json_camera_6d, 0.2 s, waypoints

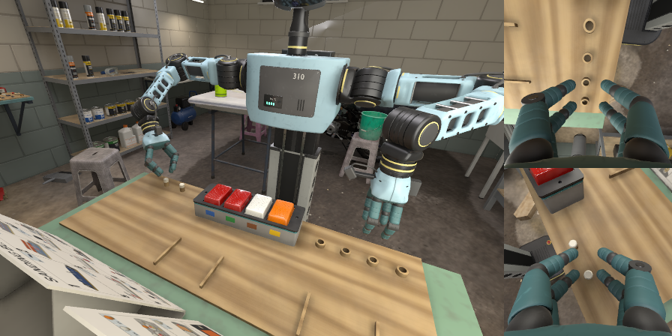R -291 6 796, 35 94 -6, -79 26 -55, 26, tips 18 -21 131, 19 21 131, -19 21 131, -19 -21 131. L 276 124 527, -4 89 46, 38 -41 83, 34, tips 19 25 131, 19 -25 131, -19 -25 131, -19 25 131. Base. Camera 464, 4 -88 -47
{"right": {"position": [-0.291, 0.006, 0.796], "rotation": [0.503, -0.239, -0.830, -0.791, 0.260, -0.554], "gripper": 0.026, "thumb": [0.018, -0.021, 0.131], "index": [0.019, 0.021, 0.131], "middle": [-0.019, 0.021, 0.131], "ring": [-0.019, -0.021, 0.131]}, "left": {"position": [0.276, 0.124, 0.527], "rotation": [-0.924, -0.208, 0.321, 0.380, -0.413, 0.827], "gripper": 0.034, "thumb": [0.019, 0.025, 0.131], "index": [0.019, -0.025, 0.131], "middle": [-0.019, -0.025, 0.131], "ring": [-0.019, 0.025, 0.131]}, "base": [0.000, 0.000, 0.000]}

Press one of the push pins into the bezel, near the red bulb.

{"right": {"position": [-0.293, 0.032, 0.809], "rotation": [0.503, -0.238, -0.831, -0.791, 0.259, -0.554], "gripper": 0.026, "thumb": [0.019, -0.021, 0.131], "index": [0.019, 0.021, 0.131], "middle": [-0.019, 0.021, 0.131], "ring": [-0.019, -0.022, 0.131]}, "left": {"position": [0.276, 0.124, 0.527], "rotation": [-0.924, -0.212, 0.318, 0.380, -0.418, 0.825], "gripper": 0.034, "thumb": [0.019, 0.025, 0.131], "index": [0.019, -0.025, 0.131], "middle": [-0.019, -0.026, 0.130], "ring": [-0.019, 0.025, 0.131]}, "base": [0.000, 0.001, -0.001]}
